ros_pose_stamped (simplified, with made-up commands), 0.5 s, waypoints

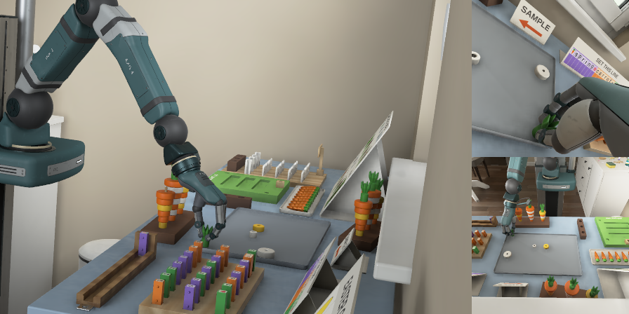R 602 -198 36, 0 0 -100, 93 -37 0, 8, tips 15 35 124, 23 57 125, 6 59 125. Base. Camera 1016 -1806 515, -22 96 -18, 97 24 10
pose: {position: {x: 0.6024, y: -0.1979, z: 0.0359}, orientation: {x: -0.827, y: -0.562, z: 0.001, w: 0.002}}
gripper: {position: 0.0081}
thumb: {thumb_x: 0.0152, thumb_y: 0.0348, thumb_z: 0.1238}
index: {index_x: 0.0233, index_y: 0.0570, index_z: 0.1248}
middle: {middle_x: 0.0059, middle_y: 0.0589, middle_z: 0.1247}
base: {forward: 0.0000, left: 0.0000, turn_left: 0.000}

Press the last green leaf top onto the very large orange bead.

pose: {position: {x: 0.5920, y: -0.1956, z: 0.0819}, orientation: {x: -0.827, y: -0.562, z: 0.001, w: 0.002}}
gripper: {position: 0.0000}
thumb: {thumb_x: 0.0163, thumb_y: 0.0437, thumb_z: 0.1208}
index: {index_x: 0.0227, index_y: 0.0531, index_z: 0.1239}
middle: {middle_x: 0.0060, middle_y: 0.0541, middle_z: 0.1231}
base: {forward: 0.0003, left: 0.0000, turn_left: 0.000}
